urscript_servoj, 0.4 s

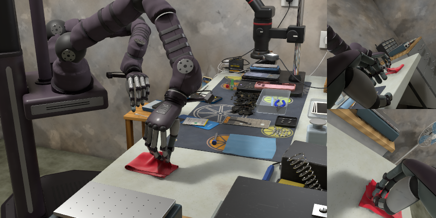R joints 19 45 -58 92 -22 42 107, 211 -783 39, -8 -3 -100, -84 -54 9, 0, tips 14 34 140, 22 44 142, 4 44 141, -13 42 136, -28 44 120. L joints -8 90 64 106 24 -12 -107, 225 -434 75, -17 -65 -74, 9 74 -67, 30, tips 15 -20 140, 21 -65 141, 4 -65 141, -13 -65 136, -27 -68 121. Torso joints 429. Camera -153 -1778 564, 32 88 -34, 94 -35 -3
servoj([0.3361, 0.7798, -1.0177, 1.6071, -0.3856, 0.7386, 1.8594]) # right
rq_move(255) # right
set_thumb([0.014, 0.034, 0.140]) # right
set_index([0.022, 0.044, 0.142]) # right
set_middle([0.004, 0.044, 0.141]) # right
set_ring([-0.013, 0.042, 0.136]) # right
set_little([-0.028, 0.044, 0.120]) # right
servoj([-0.1338, 1.5668, 1.1240, 1.8423, 0.4114, -0.2145, -1.8649]) # left
rq_move(189) # left
set_thumb([0.015, -0.020, 0.140]) # left
set_index([0.021, -0.065, 0.141]) # left
set_middle([0.004, -0.065, 0.141]) # left
set_ring([-0.013, -0.065, 0.136]) # left
set_little([-0.027, -0.068, 0.121]) # left
set_torso([0.429])

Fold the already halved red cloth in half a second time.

servoj([0.2645, 0.8275, -1.1228, 1.6373, -0.4087, 0.7902, 1.9512]) # right
set_thumb([0.016, 0.052, 0.134]) # right
set_index([0.019, 0.033, 0.137]) # right
set_middle([0.004, 0.039, 0.138]) # right
set_thumb([0.015, -0.021, 0.140]) # left
